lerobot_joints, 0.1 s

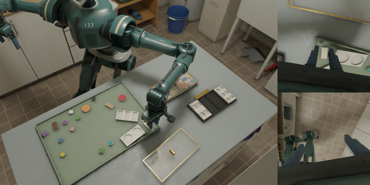R joints 50 82 -23 125 -77 115 -137, 310 -367 170, 0 0 -100, 0 -100 0, 110. L joints 92 96 -91 103 90 -91 72, 335 527 59, 0 0 -100, 91 -41 0, 28. Torso joints 338. Base. Camera 812 702 958, -54 -28 -79, -47 88 0
{"right_j1.pos": 50.4, "right_j2.pos": 82.5, "right_j3.pos": -23.0, "right_j4.pos": 125.3, "right_j5.pos": -77.4, "right_j6.pos": 115.2, "right_j7.pos": -137.3, "right_grip.pos": 100, "left_j1.pos": 91.5, "left_j2.pos": 96.5, "left_j3.pos": -90.7, "left_j4.pos": 102.7, "left_j5.pos": 89.8, "left_j6.pos": -90.9, "left_j7.pos": 72.1, "left_grip.pos": 25, "t1.pos": 338.0, "forward.pos": 0.0, "left.pos": 0.0, "turn_left.pos": 0.0}

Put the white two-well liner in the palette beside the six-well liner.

{"right_j1.pos": 50.4, "right_j2.pos": 82.5, "right_j3.pos": -23.0, "right_j4.pos": 125.3, "right_j5.pos": -77.3, "right_j6.pos": 115.1, "right_j7.pos": -137.3, "right_grip.pos": 100, "left_j1.pos": 90.5, "left_j2.pos": 87.6, "left_j3.pos": -89.9, "left_j4.pos": 100.7, "left_j5.pos": 89.9, "left_j6.pos": -90.8, "left_j7.pos": 79.9, "left_grip.pos": 25, "t1.pos": 338.0, "forward.pos": -0.1, "left.pos": 0.0, "turn_left.pos": 0.0}
